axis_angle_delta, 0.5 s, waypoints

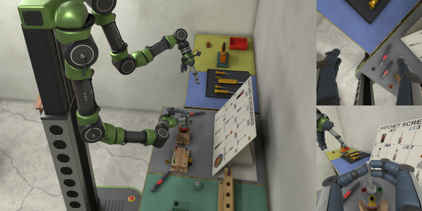R 481 92 1028, 76 64 -2, 64 -76 1, 2, tips 0 -10 128, 12 9 130, -12 9 130. L 511 399 1045, 14 4 -99, 50 -86 4, 126, tips 0 75 145, 12 -74 147, -12 -74 147. Base. Camera 424 -1361 2223, -4 78 -62, 100 4 -2

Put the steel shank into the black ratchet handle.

right position: 0.0 0.0 -0.8; gripper: 0.1; thumb: 0.0 1.6 -1.1; index: 0.0 -1.4 -0.8; middle: 0.0 -1.4 -0.9
left position: 0.0 0.0 0.0
base: 0.0 0.0 0.0
